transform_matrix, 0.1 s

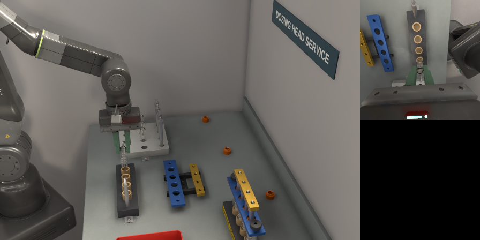R 300 -222 115, 0 0 -100, -83 56 0, 17. Camera -255 -1082 809, 58 64 -51, 73 -68 -2
matrix: -0.563 -0.827 -0.004 0.300 -0.827 0.563 0.001 -0.222 0.001 0.004 -1.000 0.115; gripper: 0.017

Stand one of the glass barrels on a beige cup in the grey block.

matrix: -0.563 -0.827 -0.005 0.301 -0.827 0.563 0.001 -0.222 0.002 0.004 -1.000 0.112; gripper: 0.012
